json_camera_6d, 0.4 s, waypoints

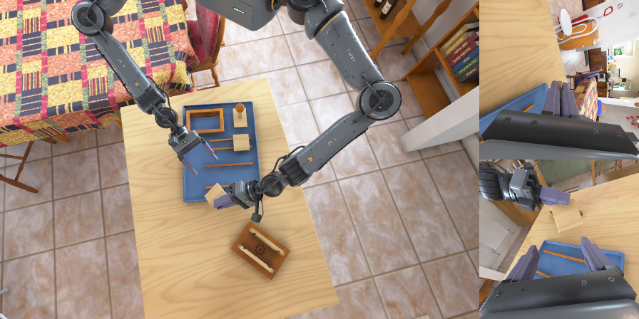R -125 20 942, 59 78 20, -81 59 6, 80. L -70 151 894, -84 36 40, -54 -53 -66, 7. Base. Camera 1079, 0 -30 -95
{"right": {"position": [-0.125, 0.020, 0.942], "rotation": [0.067, 0.196, -0.978, -0.805, 0.590, 0.062], "gripper": 0.080}, "left": {"position": [-0.070, 0.151, 0.894], "rotation": [0.030, 0.766, -0.642, -0.538, -0.529, -0.657], "gripper": 0.007}, "base": [0.000, 0.000, 0.000]}

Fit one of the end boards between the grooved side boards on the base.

{"right": {"position": [-0.042, -0.051, 1.026], "rotation": [0.098, 0.503, -0.859, -0.962, 0.268, 0.047], "gripper": 0.080}, "left": {"position": [0.011, 0.238, 0.846], "rotation": [-0.071, 0.493, -0.867, -0.716, -0.631, -0.300], "gripper": 0.000}, "base": [0.000, 0.000, 0.000]}
